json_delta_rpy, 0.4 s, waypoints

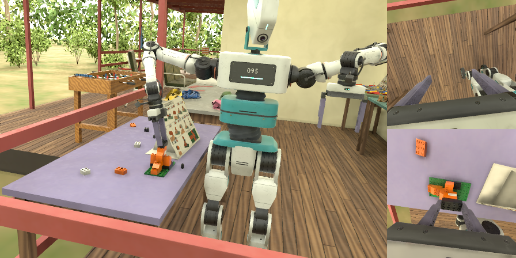R 226 -384 133, 1 23 -97, -100 1 0, 62. L 328 363 326, 0 0 -100, 0 -100 0, 128. Base. Camera 1673 63 618, -94 -19 -26, -22 97 7

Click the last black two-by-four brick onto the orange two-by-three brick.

{"right": {"position": {"x": 0.1, "y": -0.1, "z": -12.2}, "rotation": {"roll": 0.1, "pitch": 0.3, "yaw": 0.0}, "grip": 0.41}, "left": {"position": {"x": 0.7, "y": -1.2, "z": -0.5}, "rotation": {"roll": 0.0, "pitch": 0.1, "yaw": 0.0}}, "base": {"forward": 0.3, "left": 0.0, "turn_left": 0.0}}
